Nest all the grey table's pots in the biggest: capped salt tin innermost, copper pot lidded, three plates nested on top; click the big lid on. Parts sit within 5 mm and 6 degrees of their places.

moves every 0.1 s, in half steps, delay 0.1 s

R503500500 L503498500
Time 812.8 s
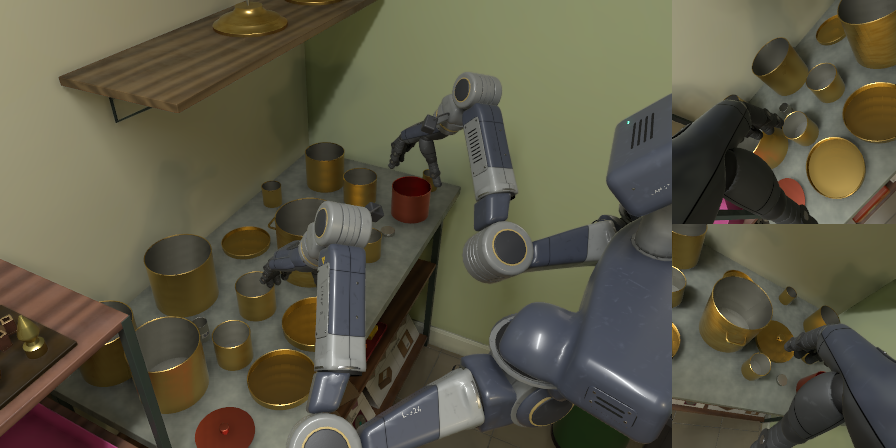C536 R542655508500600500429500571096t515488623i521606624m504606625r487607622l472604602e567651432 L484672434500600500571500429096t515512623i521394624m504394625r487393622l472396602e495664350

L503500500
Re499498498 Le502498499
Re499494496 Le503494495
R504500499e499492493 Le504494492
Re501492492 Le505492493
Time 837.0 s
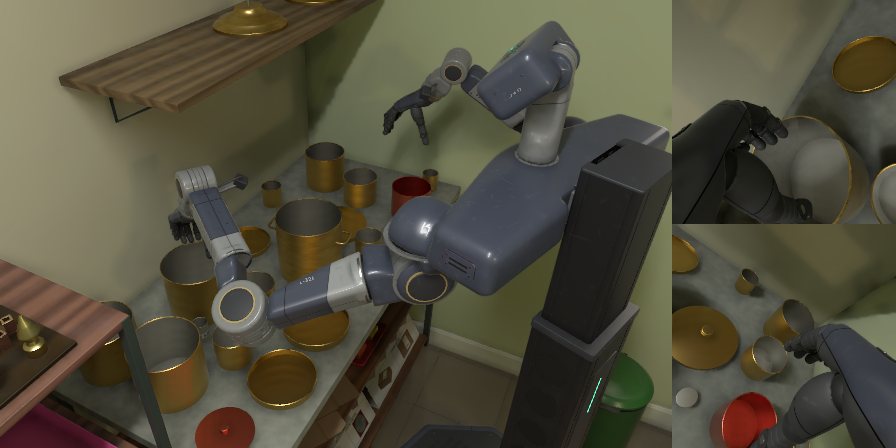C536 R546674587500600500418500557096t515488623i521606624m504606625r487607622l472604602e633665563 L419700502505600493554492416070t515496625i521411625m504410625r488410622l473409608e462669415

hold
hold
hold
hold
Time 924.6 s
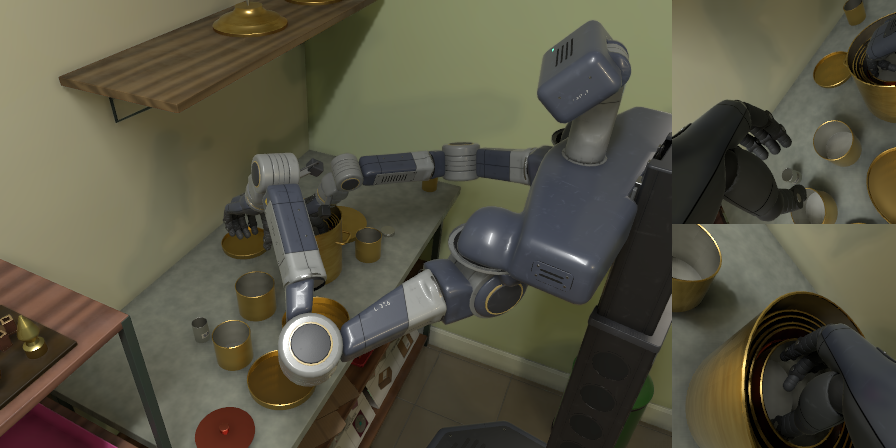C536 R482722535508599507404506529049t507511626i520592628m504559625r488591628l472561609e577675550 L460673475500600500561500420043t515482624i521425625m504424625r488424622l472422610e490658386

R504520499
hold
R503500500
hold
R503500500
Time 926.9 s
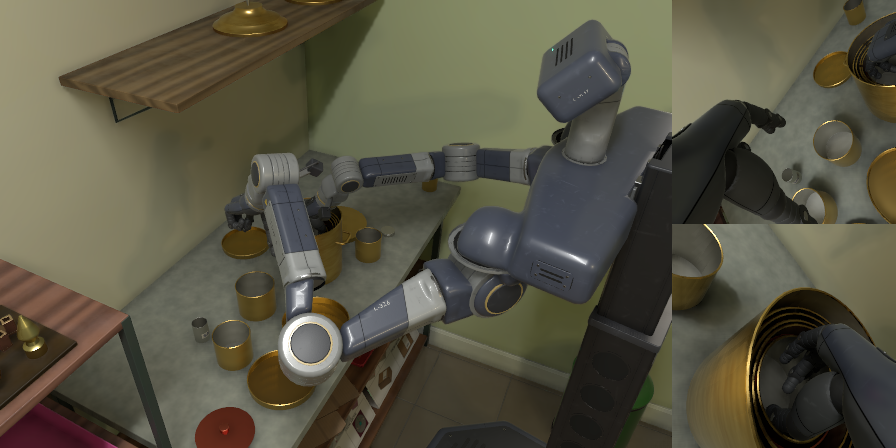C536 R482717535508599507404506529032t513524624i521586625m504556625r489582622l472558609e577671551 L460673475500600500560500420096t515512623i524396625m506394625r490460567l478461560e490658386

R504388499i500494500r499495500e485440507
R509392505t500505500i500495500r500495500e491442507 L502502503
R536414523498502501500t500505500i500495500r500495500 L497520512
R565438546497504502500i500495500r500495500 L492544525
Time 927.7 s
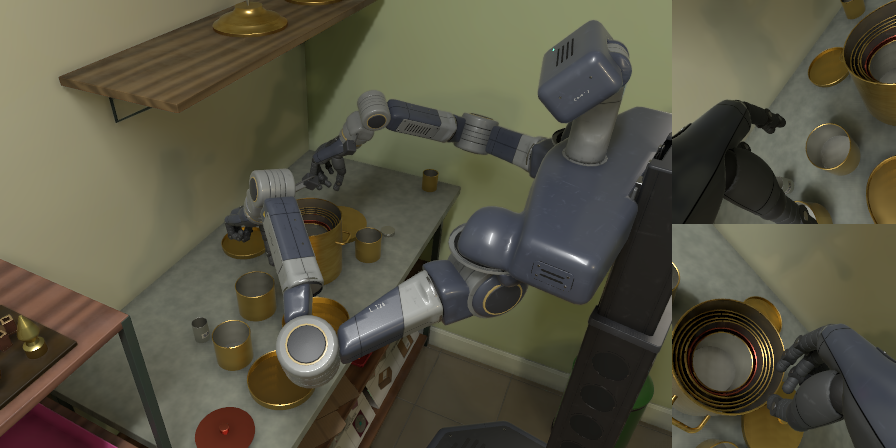C536 R501684548505600505406504533015t515534624i521573625m504556625r487569621l472558609e594661565 L456689485500600500560500420096t515512623i524396625m506394625r490460567l478461560e489667393

R591476563497506502500i500495500r500495500e585512530 L479590547e500538541
R589476564497506502500i500495500r500495500e584510522 L482586548
R589474564497506502500i500495500r500495500 L486570540
R589474564498506504500i500495500r500495500 L488550527
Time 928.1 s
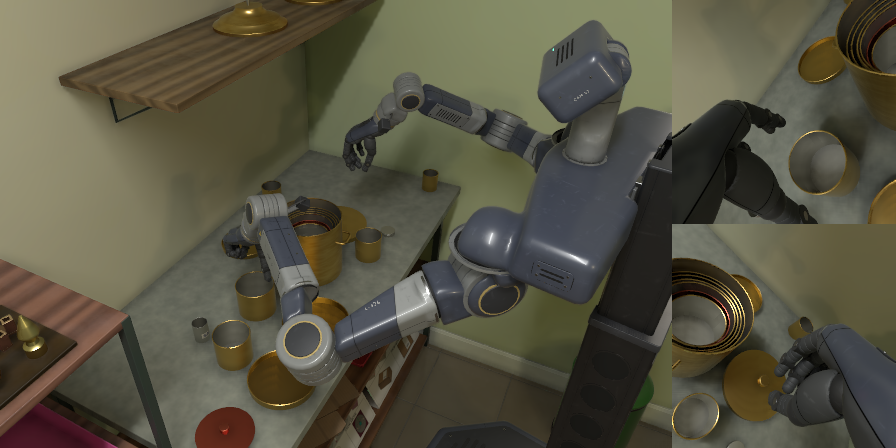C536 R520679562503600502407502537009t515538625i521566625m504556625r487563622l472558609e613663570 L451709496501600500560499420096t515512623i524396625m506394625r490460567l478461560e489674402

R589476564498506501500i500495500r500495500 L494526512
R584476561498504501500i500495500r500496500e572506501 L500506503
R570480549498504501500i500495500r500497500e558500500
R551484536498504501500i500495500e542502498
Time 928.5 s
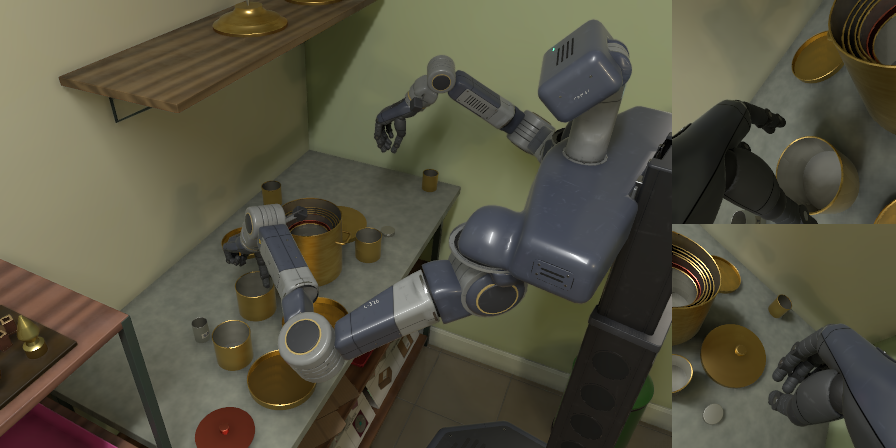C536 R541674577500600501409500541005t515538625i521559626m504556625r487557622l472558609e630665570 L450714498500600500560500420096t515512623i524396625m506394625r490460567l478461560e490676403

R528490519t501508498i500497499m500498500
Rt500501500i500498500m500500501
Rt500499500i500499500
R500500497m500501500
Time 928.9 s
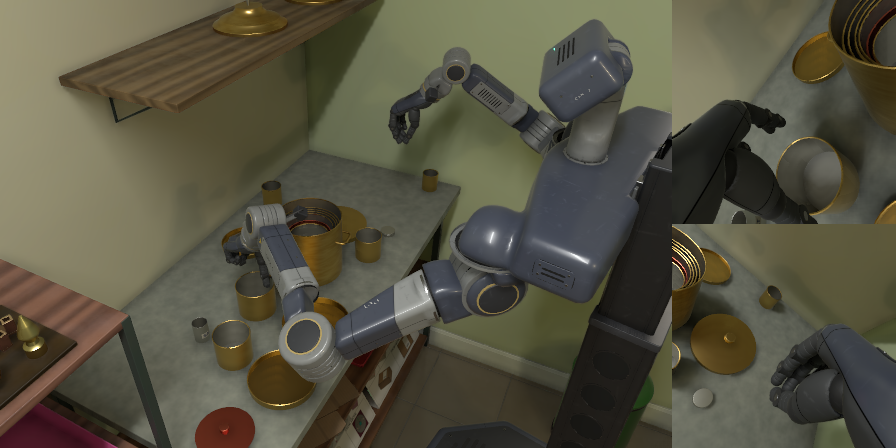C536 R544673580500600500409500542000t515541624i521556625m504555626r487556622l472558609e632665570 L450714498500600500560500420096t515512623i524396625m506394625r490460567l478461560e490676403

hold
hold
R500500497
hold
hold
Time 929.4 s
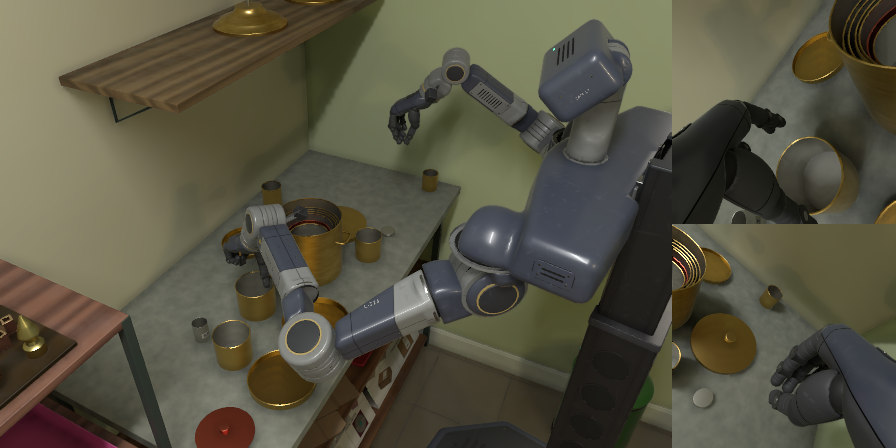C536 R544673580500600500409500542002t515538624i521556625m504556625r487556622l472558609e632665570 L450714498500600500560500420096t515512623i524396625m506394625r490460567l478461560e490676403

R500498497
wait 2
L502514499
L502530499
L500536497
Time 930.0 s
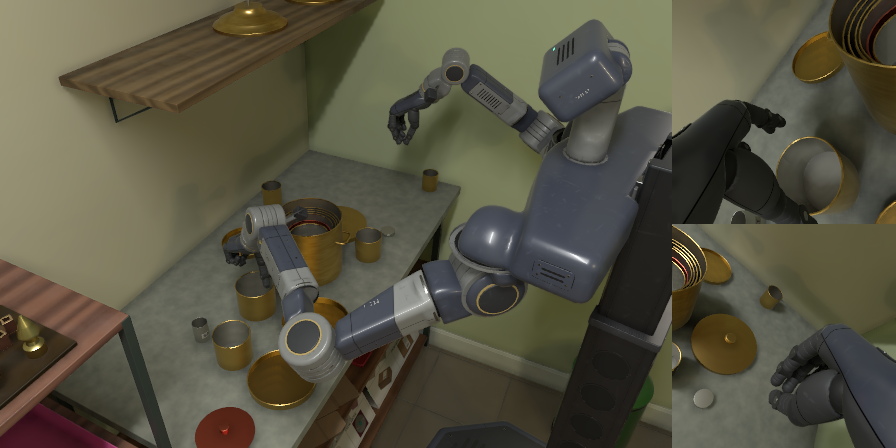C536 R544673580500600500409500542002t515538624i521556625m504556625r487556622l472558609e632665570 L450716498500600500560500420096t515512623i524396625m506394625r490460567l478461560e490677403

L500532497
L502528499
L503524498
L502514499
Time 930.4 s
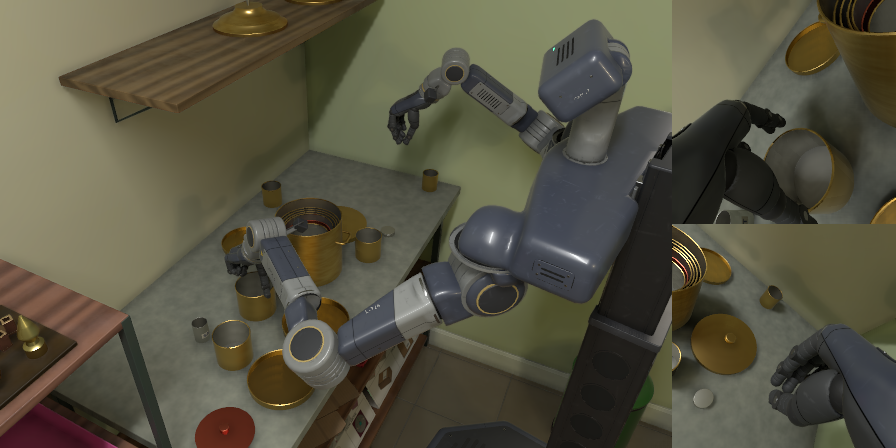C536 R544673580500600500409500542002t515538624i521556625m504556625r487556622l472558609e632665570 L450723498500600500561500420096t515512623i524396625m506394625r490460567l478461560e492681403

hold
hold
hold
Lt500492501i500509500m500509500
Lt500494502i500506502m500502501r500500499
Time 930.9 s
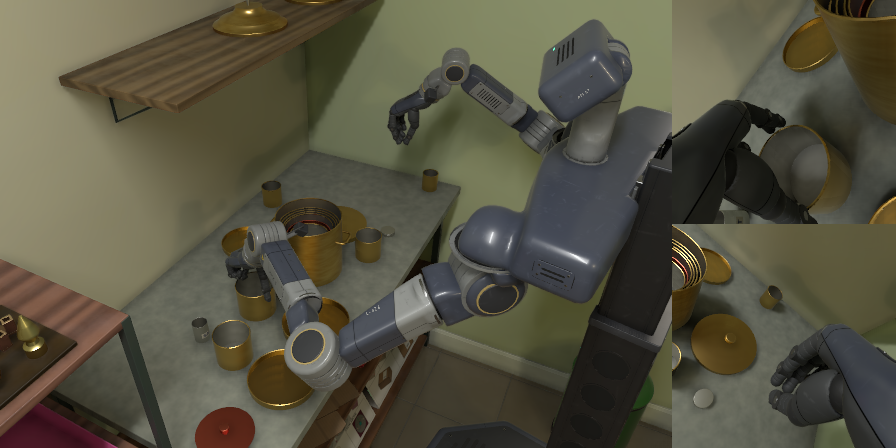C536 R544673580500600500409500542002t515538624i521556625m504556625r487556622l472558609e632665570 L450724498500600500560500420096t515510624i524398625m506396625r490460567l478461560e492681403

Lt500481504i500510502m500510501r500500498l501500498
Lt500499500i500499500m500505500r500500499l501500500
Lt500502499i500497499m500503499
L502500499t501489502i499505501m500504500l500499500
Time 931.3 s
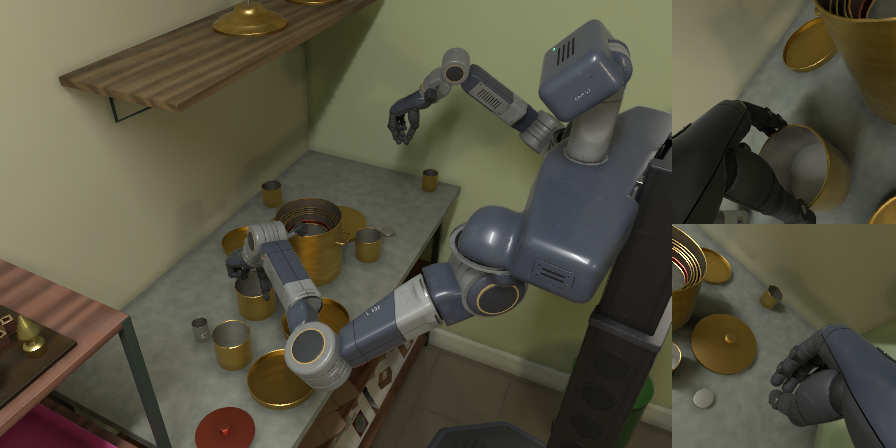C536 R544673580500600500409500542002t515538624i521556625m504556625r487556622l472558609e632665570 L450724498500600500561500420092t515507624i524399626m506401625r490460565l479461559e492681403

Lt501469503i499514503m500512500r500500497l500500498
Lt502453500i499522503m500520499
L502492499m500521499r500500497l501500497
L502480499t501456498i498524502m500523499r500500497
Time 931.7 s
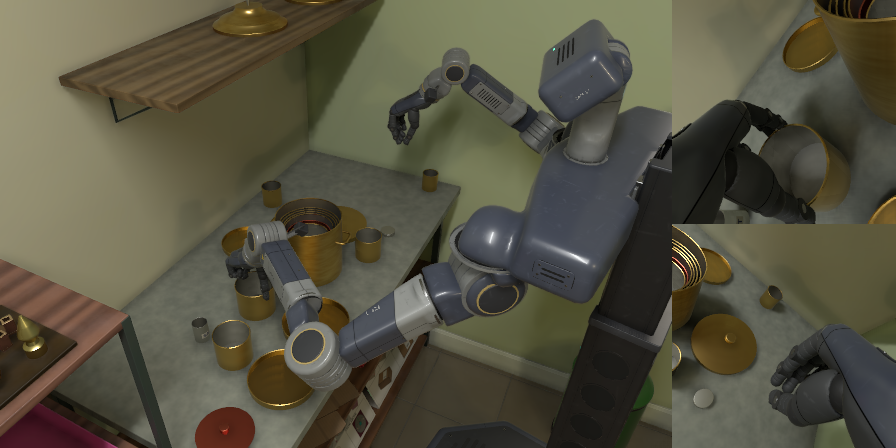C536 R544673580500600500409500542002t515538624i521556625m504556625r487556622l472558609e632665570 L450724498500600500561500420087t515502626i524400626m506401625r490460563l479461557e492681403

L502466499l501499498e490480500
L503462498r500500497l500500498
R503498498 L503470498
Lt502456498r500499497l500500498
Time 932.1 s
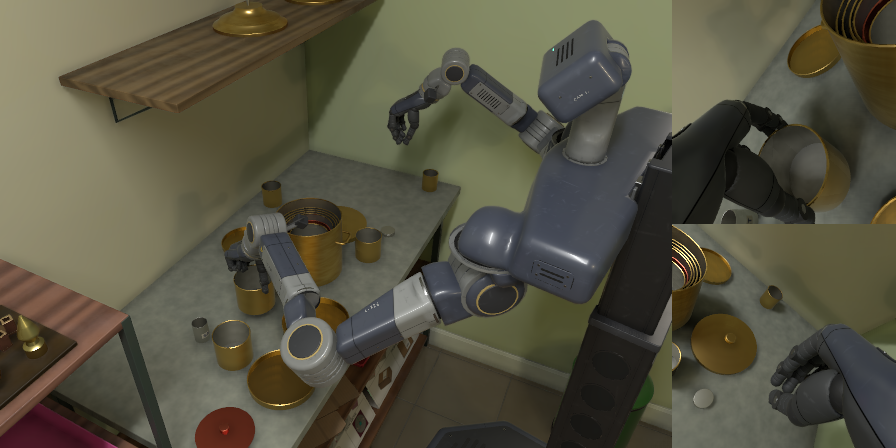C536 R544673579500600500409500542002t515538624i521556625m504556625r487556622l472558609e632665570 L450718498500600500561500420086t514503626i524401626m506401626r490460560l479460554e490678403

hold
Lr500499498l500499498
hold
L504484502500502500500
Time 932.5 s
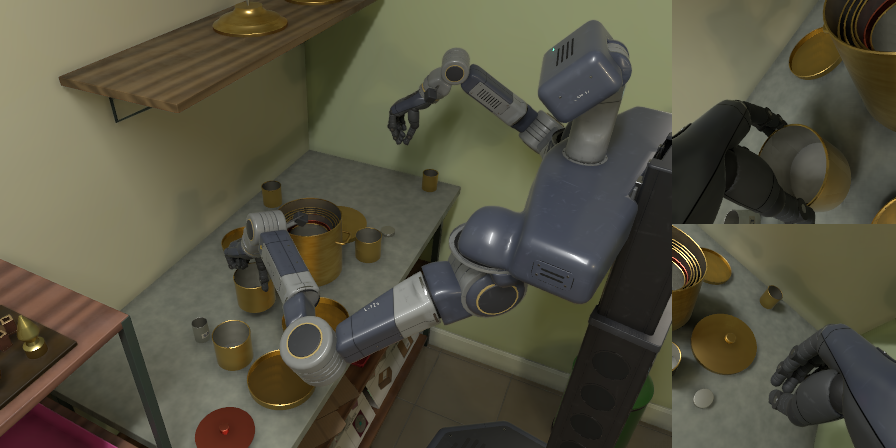C536 R544673580500600500409500542002t515538624i521556625m504556625r487556622l472558609e632665570 L450717498500600500560500420086t515503626i524401626m506401626r490459557l478459552e490678403

L508462507500504500500r499499499l500499499
L512436511498504501500
L514414514498506501500e481452518
L517400518500508500500e481444521
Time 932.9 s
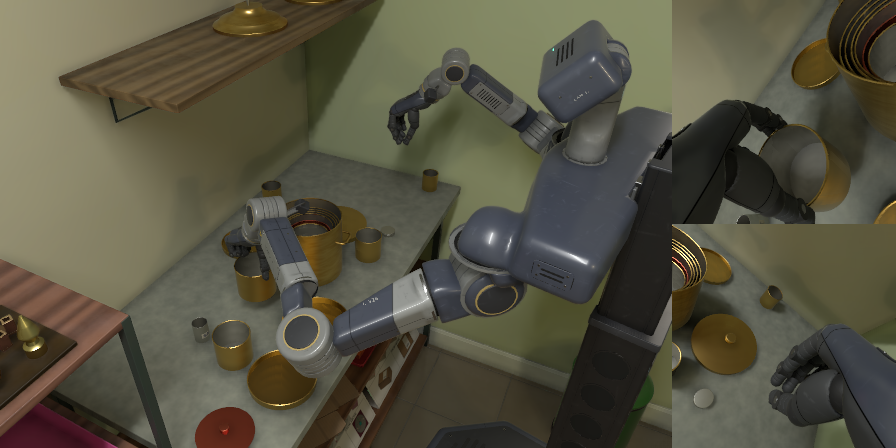C536 R544673579500600500409500542002t515538624i521556625m504556625r487556622l472558609e632666570 L453702501500600499557500418086t515503626i524401626m506401626r490458556l478458551e488671405

L518396519500508500500e483444524
L523400523500508500500e485442530
L528406529500508500500
L538424544500508500500
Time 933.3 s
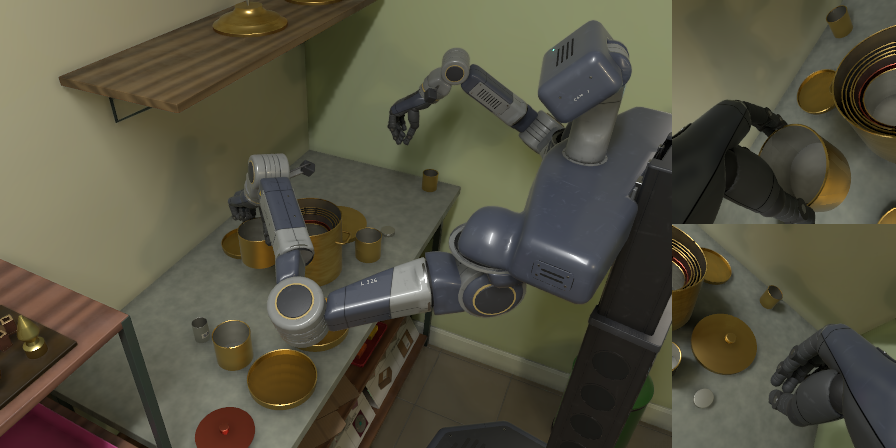C536 R544673579500600500409500542002t515538624i521556625m504556625r487556622l472558609e632665570 L457683506500600499553500415086t515503626i524401626m506401626r490458556l478458551e484659411

L551452561500508500500
L563476573500508500500
L565490576500508500500e505482570
L567496577500508500500e509482572
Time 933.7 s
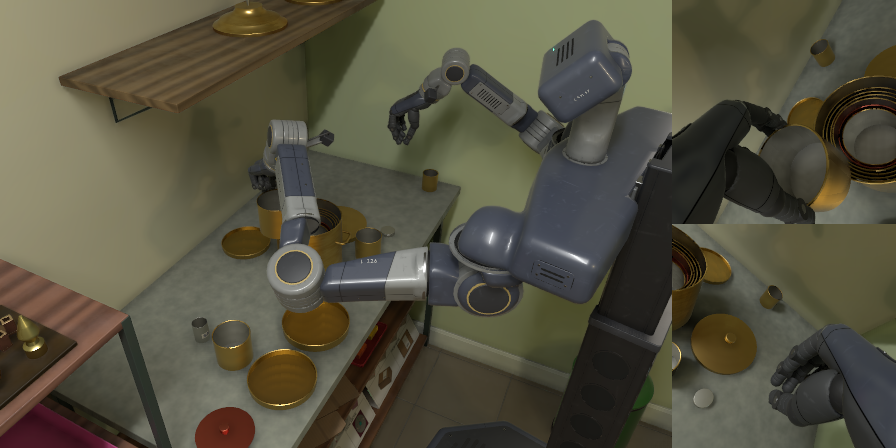C536 R544673580500600500409500542002t515538624i521556625m504556625r487556622l472558609e632665570 L469677521500600499547499412086t515503626i524401626m506401626r490458556l478458551e484653425

L565498576501508502500e513488571
L557504565501506502500e515494560
L539512543500504500500e512500544
L523514523500504500500e507508522
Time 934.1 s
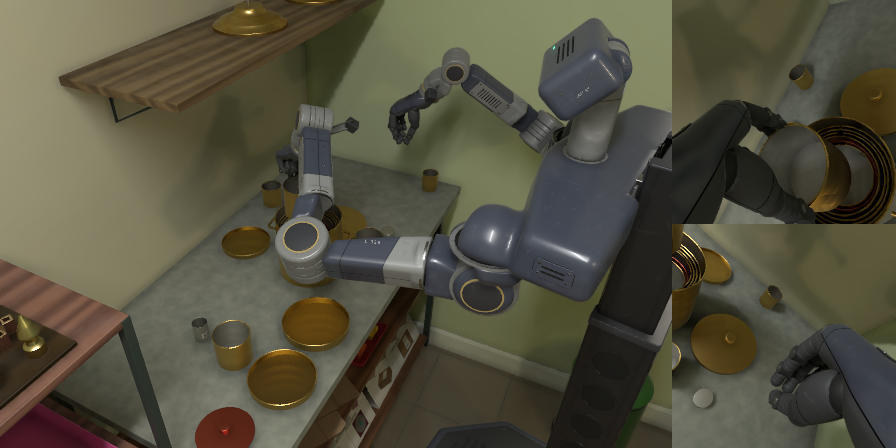C536 R544673580500600500409500542002t515538624i521556625m504556625r487556622l472558609e632665570 L481679536499600498543499410086t515503626i524401626m506401626r490458556l478458551e487652438

Le503504510
hold
hold
hold
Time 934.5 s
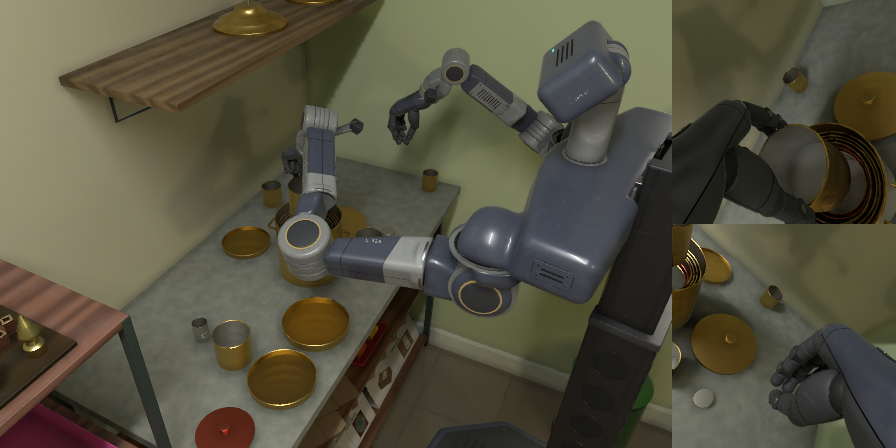C536 R544673580500600500409500542002t515538624i521556625m504556625r487556622l472558609e632666570 L482680537499600499542499409086t515503626i524401626m506401626r490458556l478458551e488652439

hold
L502522499
L499546498
L498564497503500500500
L498572497e501540489
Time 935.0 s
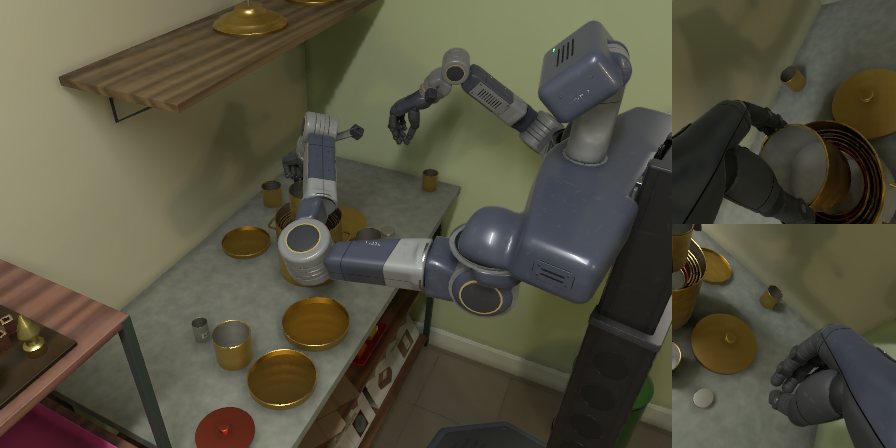C536 R544673580500600500409500542002t515538624i521556625m504556625r487556622l472558609e632666570 L482686537499600499542499409086t514503626i524401626m506401626r490458556l478458551e488658438

L499564498e503532490
L500552497e503524498
L502548496
L502550496
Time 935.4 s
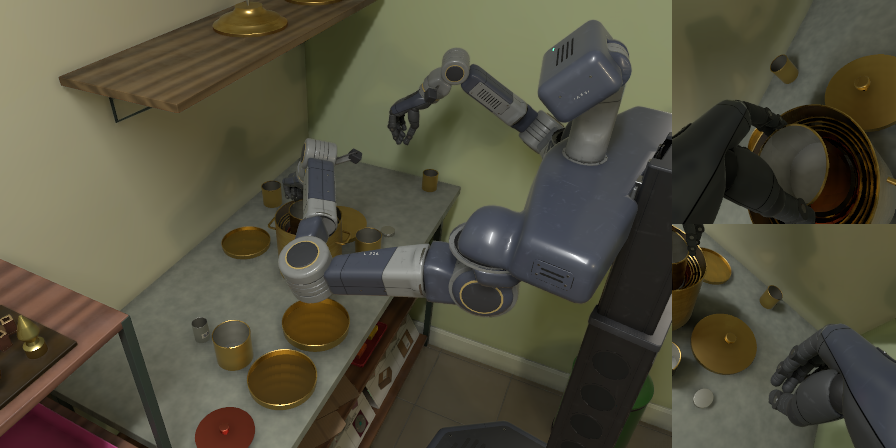C536 R544673580500600500409500542002t515538624i521556625m504556625r487556622l472558609e632665570 L482701537499600500542500409086t514503626i524401626m506401626r490458556l478458551e488664435

L502540496
L502526496t502457498i498522502m500523499r500499499
L502510496
hold
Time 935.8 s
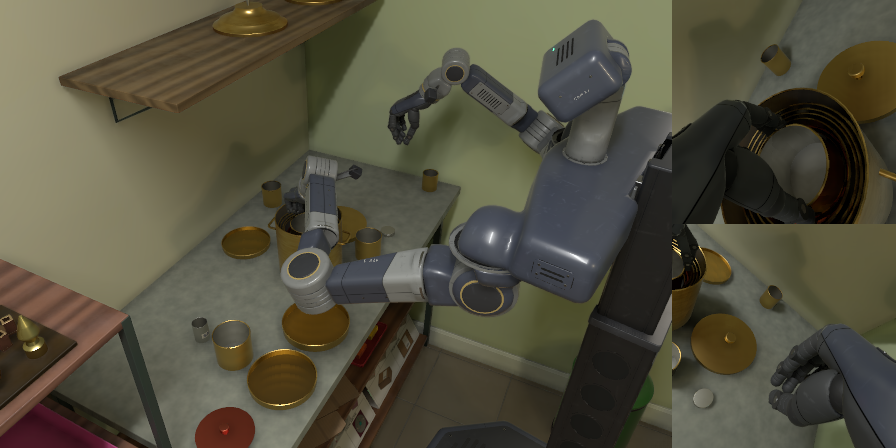C536 R544673580500600500409500542002t515538624i521556625m504556625r487556622l472558609e632665570 L482709537499600500542500409086t515503625i524401626m506401626r490458556l478458551e489668435

hold
hold
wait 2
L499496498
hold
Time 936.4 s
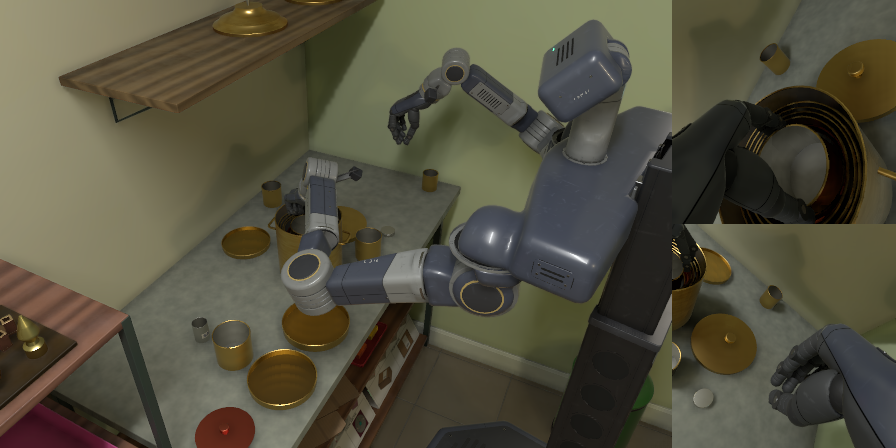C536 R544673580500600500409500542002t515538624i521556625m504556625r487556622l472558609e632665570 L482709537499600500542500409086t514503625i524401626m506402626r490457556l478458551e489668435

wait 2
Lt501478502i499511502m500512500
Lt499500500i500501500m500501500
Lt500501500i500499500m500498500
Lt500501500i500498500m500497500
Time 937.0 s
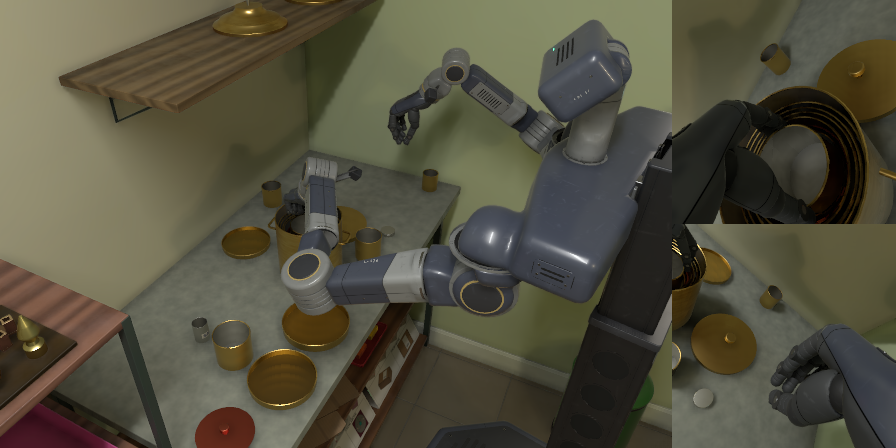C536 R544673580500600500409500542002t515538624i521556625m504556625r487556622l472558609e632665570 L482709537499600500542500409090t514505625i524401626m506401626r490457556l478458551e489668435

Lm500498500
Lt500501500m500498500r500501501l500501501
Lt500502500i500499500m500498500r500501502l500500503
Lt501503499i500498499r500500505l500501503
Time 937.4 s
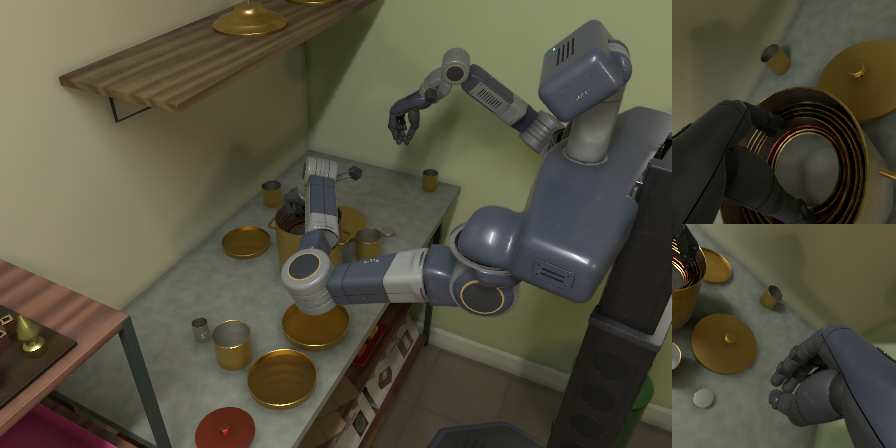C536 R544673580500600500409500542002t515538624i521556625m504556625r487556622l472558609e632665570 L482708537499600500542500409093t514506625i524399626m506398626r490458556l478459552e489668435

L500486497r500501504l501502506
L500462497t500503499r500501507
L499434493l500500503e492464503
L496414485500498500500t500501500r500501503l501500502e490454497
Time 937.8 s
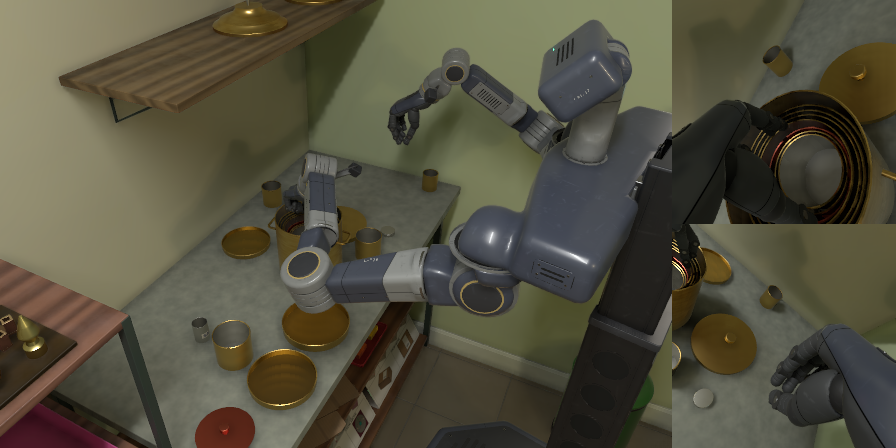C536 R544673580500600500409500542002t515538624i521556625m504556625r487556622l472558609e632665570 L481703537499600500542500409095t515509624i524401626m506397626r490459563l478461558e488664435

L482424461500496500500r500500502e488466479
L466462428499492498500e486490444
L455494408502488499500r500500501l500500501e488508420
L452508401502488499500
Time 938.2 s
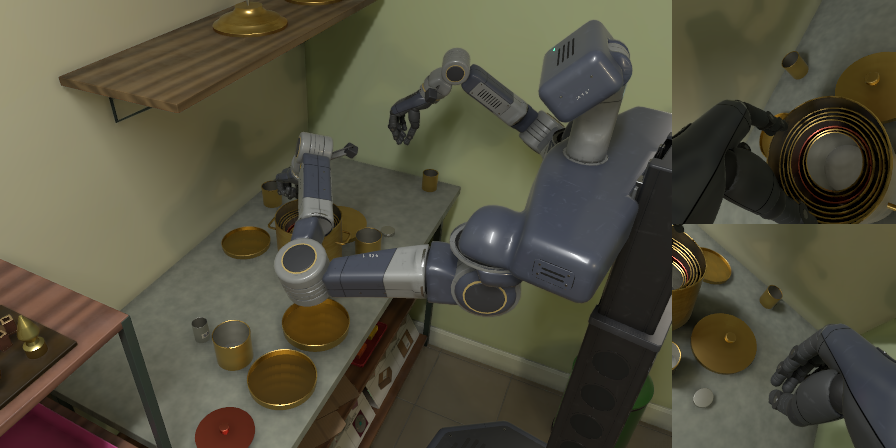C536 R544673580500600500409500542002t515538624i521556625m504556625r487556622l472558609e632665570 L476691526499600500546500411096t515510624i524401626m506397626r490459566l479461559e485661424

L452510401499490498500
L452508405499490498500
L454514406500488500500e511516420
L454522406500488500500e515514422
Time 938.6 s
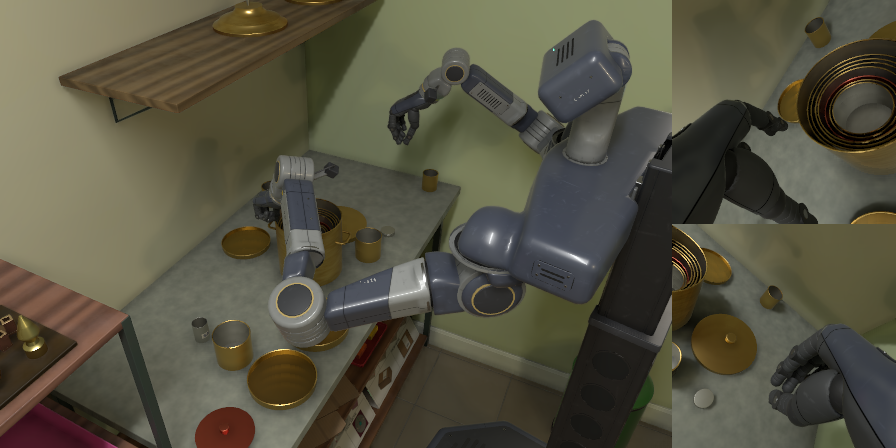C536 R544673580500600500409500542002t515538624i521556625m504556625r487556622l472558609e632665570 L464694502500600500555501416096t515510624i524401626m506397626r490460566l478461560e486665405

L454530406500490500500
L455538411500490500500
L457544414500490500500
L458548416500490500500e534530443
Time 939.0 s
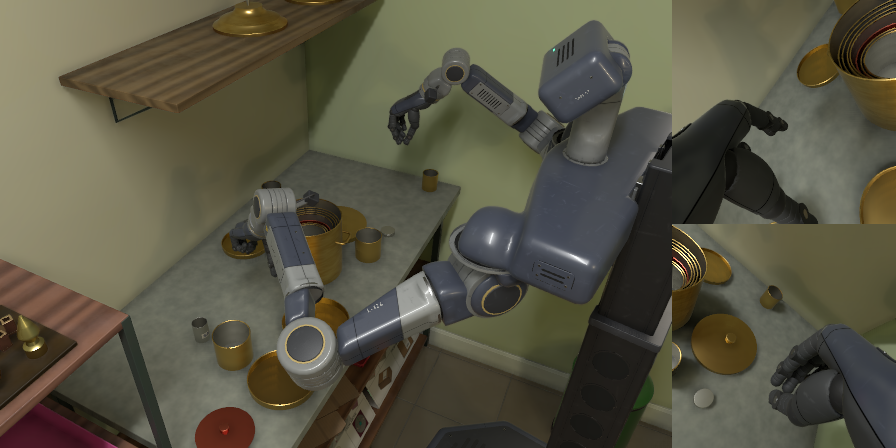C536 R544673579500600500409500542002t515538624i521556625m504556625r487556622l472558609e632665570 L455701485500600501560501420096t515510624i524401626m506397626r490460566l478461560e492672389

L457548414497490500500
L457548414497490500500
L463542425500490500500
L471532441
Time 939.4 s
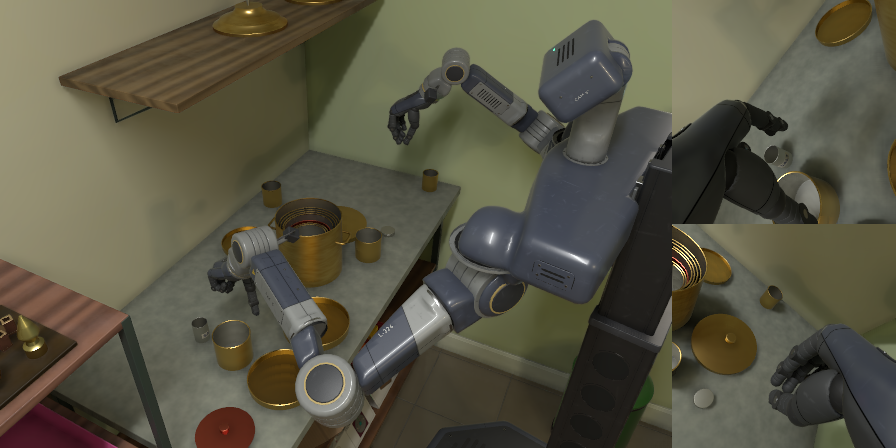C536 R544673579500600500409500542002t515538624i521556625m504556625r487556622l472558609e632665570 L445712466500600500566500425096t515510624i524401626m506397626r490460566l478461560e500679379

L484520464500496500500e513506484
L496508485
hold
L503498500
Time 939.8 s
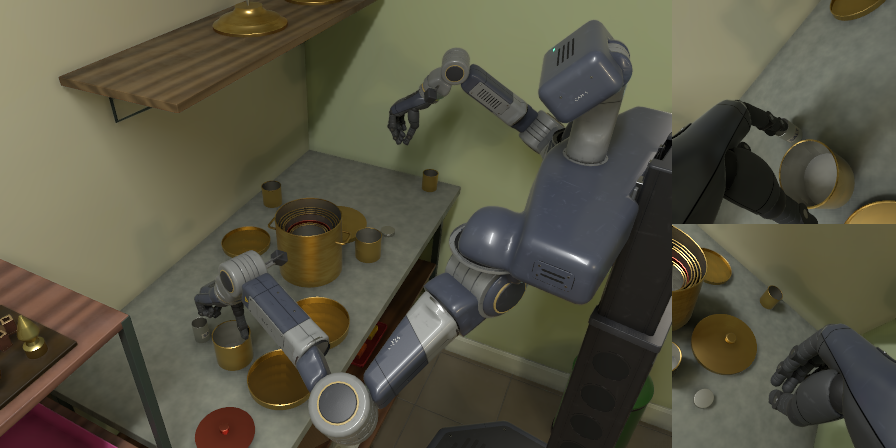C536 R544673579500600500409500542002t515538624i521556625m504556625r487556622l472558609e632665570 L442715460500600500568500427096t515510624i524401626m506397626r490460566l478461560e502680377

hold
hold
hold
L501498502
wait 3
